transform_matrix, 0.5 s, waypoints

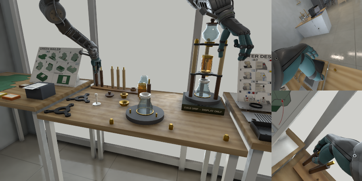R -435 26 871, -5 3 -100, -86 50 6, 16, tips 15 30 125, 24 61 125, 7 61 126, -10 40 66. L 449 327 1074, 0 -1 -100, -100 1 0, 69, tips 15 -5 125, 24 -89 126, 6 -89 125, -10 -40 66. Base. Camera 859 -290 1146, -84 44 -32, 46 89 1
right matrix: -0.500 -0.864 -0.051 -0.435 -0.866 0.499 0.031 0.026 -0.001 0.060 -0.998 0.871; gripper: 0.016; thumb: 0.015 0.030 0.125; index: 0.024 0.061 0.125; middle: 0.007 0.061 0.126; ring: -0.010 0.040 0.066
left matrix: -0.005 -1.000 -0.002 0.449 -1.000 0.005 -0.007 0.327 0.007 0.002 -1.000 1.074; gripper: 0.069; thumb: 0.015 -0.005 0.125; index: 0.024 -0.089 0.126; middle: 0.006 -0.089 0.125; ring: -0.010 -0.040 0.066
base: 0.000 0.000 0.000

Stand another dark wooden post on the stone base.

right matrix: -0.513 -0.857 -0.047 -0.434 -0.858 0.512 0.027 0.026 0.000 0.054 -0.999 0.891; gripper: 0.000; thumb: 0.017 0.051 0.117; index: 0.022 0.051 0.121; middle: 0.006 0.050 0.121; ring: -0.010 0.040 0.060
left matrix: -0.005 -1.000 -0.002 0.449 -1.000 0.005 -0.007 0.327 0.007 0.002 -1.000 1.073; index: 0.024 -0.090 0.126; ring: -0.010 -0.040 0.065
